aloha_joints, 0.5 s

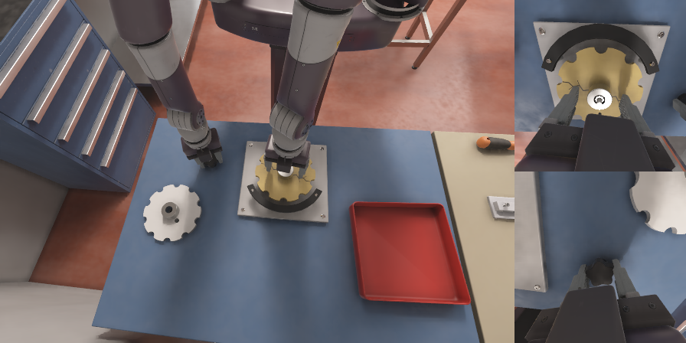R joints 0 47 40 90 -1 3 -31, 389 -190 872, 0 0 -100, 52 -86 0, 45. L joints -25 41 35 91 -1 13 26, 391 38 928, 0 0 -100, 0 -100 0, 76. Torso joints 857. Base. Camera 649 60 1498, -37 -15 -92, -25 97 -6
[-0.431, 0.707, 0.608, 1.596, -0.017, 0.229, 0.451, 0.81, 0.003, 0.812, 0.698, 1.572, -0.011, 0.056, -0.533, 0.48, 0.857, 0.000, 0.000, 0.000]

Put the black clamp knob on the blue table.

[-0.430, 0.723, 0.617, 1.588, -0.015, 0.204, 0.447, 0.45, 0.004, 0.825, 0.700, 1.564, 0.008, 0.048, -0.555, 0.77, 0.857, 0.000, 0.000, 0.000]
